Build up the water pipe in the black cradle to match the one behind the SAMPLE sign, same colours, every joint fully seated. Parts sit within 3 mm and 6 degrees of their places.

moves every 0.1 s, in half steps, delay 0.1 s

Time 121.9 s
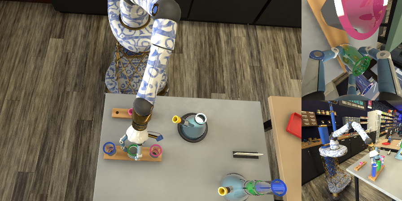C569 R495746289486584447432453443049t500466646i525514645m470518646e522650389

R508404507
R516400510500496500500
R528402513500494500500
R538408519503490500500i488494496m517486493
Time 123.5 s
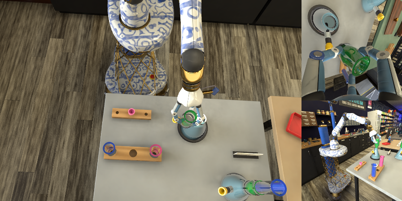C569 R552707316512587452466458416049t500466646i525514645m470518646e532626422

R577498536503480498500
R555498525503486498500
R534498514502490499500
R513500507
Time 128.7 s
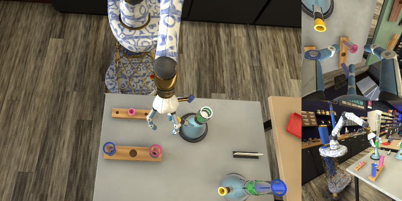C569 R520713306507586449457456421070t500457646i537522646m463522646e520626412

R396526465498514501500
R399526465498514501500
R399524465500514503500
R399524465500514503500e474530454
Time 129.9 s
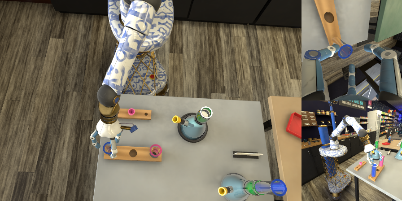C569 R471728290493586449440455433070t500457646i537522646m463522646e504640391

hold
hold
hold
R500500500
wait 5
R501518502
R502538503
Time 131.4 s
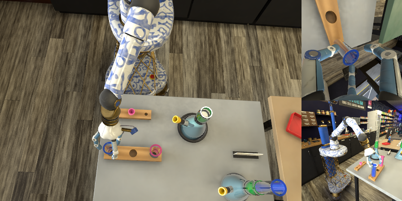C569 R471739290493586449440455433070t500457646i537522646m463522646e502644387

R498524501
hold
R501500502
hold
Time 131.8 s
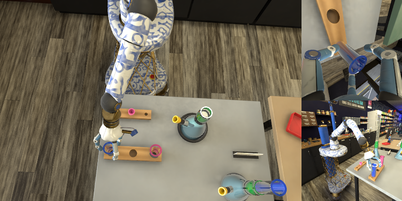C569 R471744290493585448440455433070t500457646i537522646m463522646e501645386

Rt500502500i498499500m502498500
Rt500508500i493496500m507496500
Rt500511500i490494500m510494500
Rt500511500i490494500m510494500
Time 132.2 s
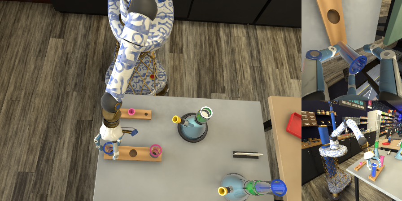C569 R471744290493585448440455433057t500464646i532519647m468518647e501645386

Rt500511500i490494500m510494500
Rt500511500i490494500m510494500
Rt500502499i496498498m504497498
Rt500506497i492495496m510493495
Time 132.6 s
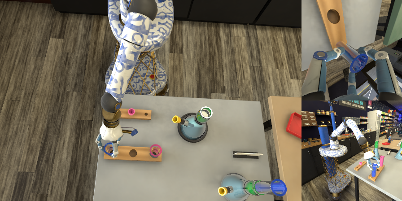C569 R471743290493585448440455433041t500472647i524514647m474516648e501645386

Ri491495495m511492494
Rt500508497
Rt500509496i490496496m512492494
Rt500511496i489495496m514491494
Ri488495495m515490493
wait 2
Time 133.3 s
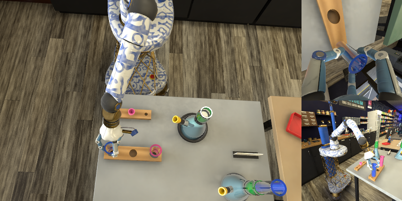C569 R471744290493586449440455433039t500472646i522512645m475514646e501645386

hold
R499496498
hold
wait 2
R500478500t500511496i489496496m514489494
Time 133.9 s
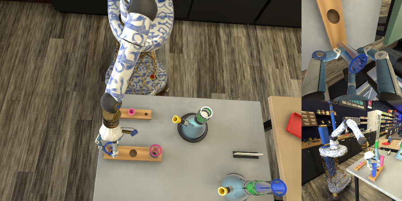C569 R471743290493586449440455433039t500472646i522512645m475514646e501645386

R501456502
R509430505498498501500
R522418508500496500500
R545418518500494500500e535462538
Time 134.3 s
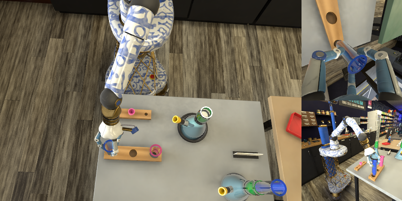C569 R473731291494585448441455433039t500472646i521512645m475514646e504639391

R568428525502492499500
R585438530503488500500
R588444530503488500500
R588446530503488500500
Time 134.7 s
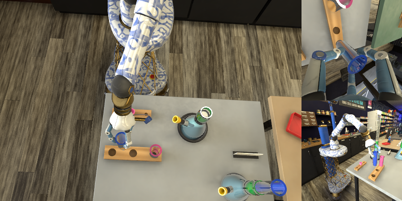C569 R489717296498586448447455428039t500472646i521512645m475514646e512631401

R590446530503488498500
R590446530503488498500
R590446530503488500500
R590446530503486500500i491497497m515489493
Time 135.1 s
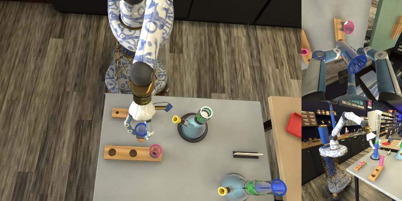C569 R508706302503586450453457423039t500472646i521512645m475514646e518626411

R588446530502486499500
R586446529502488499500
R588446530504488499500e522492534
R590446530504488499500e522494531
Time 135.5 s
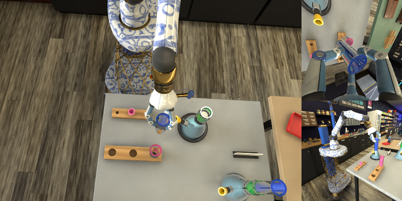C569 R527695308508587451460458419039t500472646i521512645m474514646e521623419

R589446529502488499500
R586444529502488499500
R588446530502486499500
R589446529502486499500
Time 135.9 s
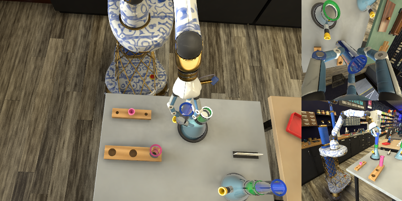C569 R545684314513588453467459415039t500472646i521512645m474514646e525621424

R589448529502488499500
R584458528502488499500
R577474526502488499500
R549500517502492499500
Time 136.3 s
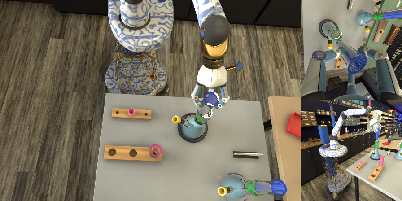C569 R563675320517588456475460412039t500472646i521512645m474514646e528622426

R523522507
R506522501i492496497m516489492
R500510500
hold
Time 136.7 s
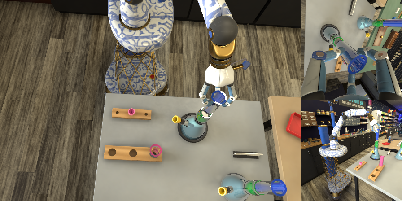C569 R566679321518588456476461411039t500471646i522512645m475514646e529623426

hold
Rt499512496i492497498
hold
hold
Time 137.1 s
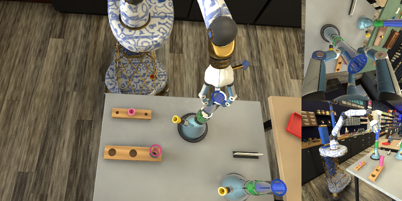C569 R566679321518588456476461411039t500472646i522512646m475514646e529623426

R500510500498500501500
R502520499
R502524499498500501500
R500520500e510504503
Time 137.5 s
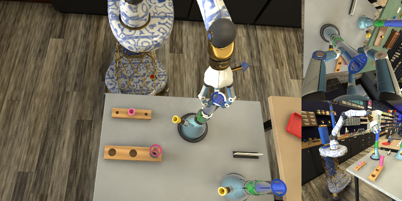C569 R567682321517588456476460412039t500472646i522512646m475514646e530623426

R498518501
R501518502
R500520500
R500524500
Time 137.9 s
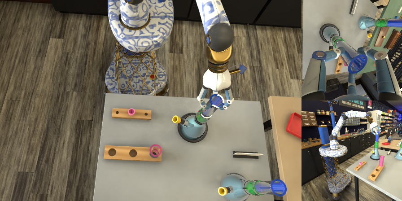C569 R567687321517588455476460412039t500472646i522512646m475514646e531624427

R500524500t499512495i492498497m515487492
R498522501
R498512501
R498506501t499512496m514488494
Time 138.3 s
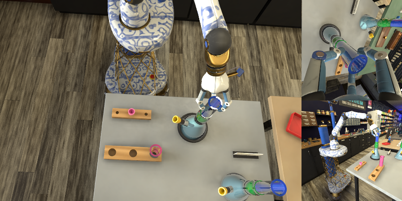C569 R566691321517588455476460412039t500472645i522513646m475514646e531624427

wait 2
R500502500t499508497i495497498m510490495
R500500500t500503499i498499500m504496499
Rt500499500i501500500m499500500
R499500498t500499500i501501500m499500500
Rt500498500i502501500m499501500
Rt500498500i502501500m499501500
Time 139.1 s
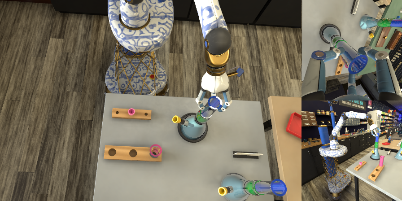C569 R566691321517588455476460412043t500470645i524514646m473516646e531624426

R500500500t500494500i506504500m495503500
Rt500486500i512507500m490505500
Rt500486501i513507500m489506500
Rt500491501
hold
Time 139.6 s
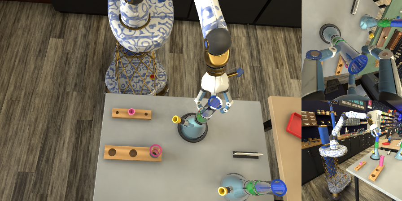C569 R566691321517588455476460412068t500457646i535521646m464521646e531624426

R500496500t500499500i503502500m497501500
R500482500t500493500i507504500m493504500
R498462501t500488500i511506500m489506500
R498440501t500488500i511506500m490506500
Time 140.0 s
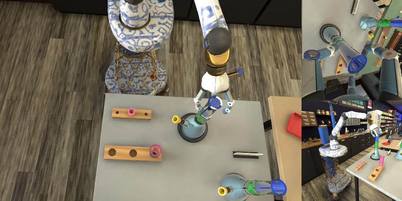C569 R566688321517588455476460412080t500452646i541524646m458524646e531624427

R498428504
R491430520
R484438541
R476450560
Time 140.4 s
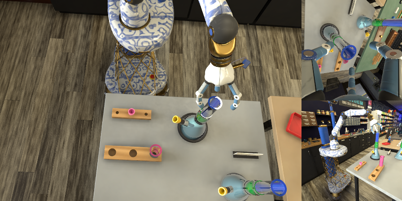C569 R565675324517588455476460412099t500442646i550529646m451529646e527620431

R474466567
R478480556
R484488538
R492494519
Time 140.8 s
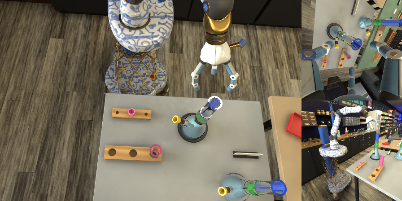C569 R561668336518587455476459412100t500442646i550529646m450529646e517614440

hold
hold
hold
hold
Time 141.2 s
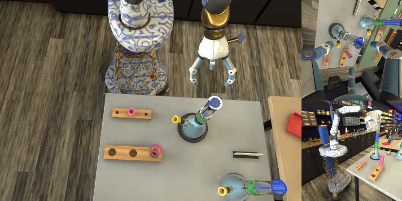C569 R560667337517588455476460412100t500442646i550529646m450529646e517613440

hold
hold
hold
hold
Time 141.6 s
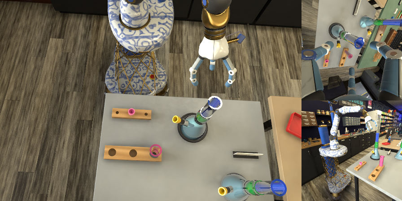C569 R560667337517588455476460412100t500442646i550529646m450529646e517613440

hold
hold
hold
hold
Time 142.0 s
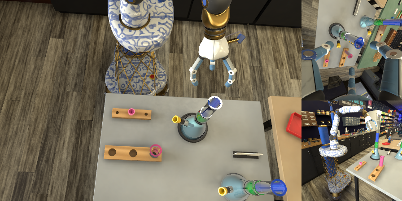C569 R560667337517588455476460412100t500442646i550529646m450529646e517613440

done
